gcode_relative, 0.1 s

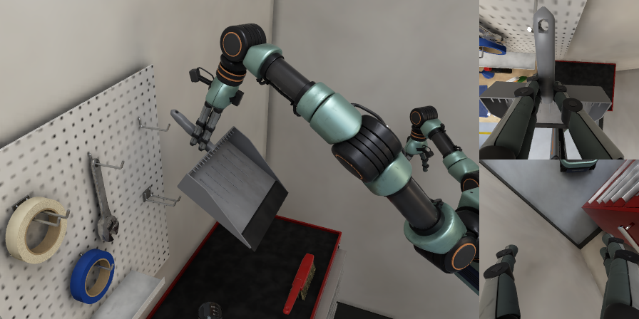R 657 -237 197, 0 0 -100, 0 100 0, 126, tips 0 -75 146, 12 74 147, -12 74 147. L 443 644 636, 27 25 -93, 71 -71 1, 15, tips 0 -4 151, 12 -35 158, -12 -36 158. Camera -437 937 1115, 79 -34 -51, -38 -92 1

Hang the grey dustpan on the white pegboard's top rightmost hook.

T2 G91 G1 X-5.8 Y3.6 Z-0.1 A0.0 B0.0 C0.0 S0.5
T2 M100 (thumb) 0.0 1.0 3.0
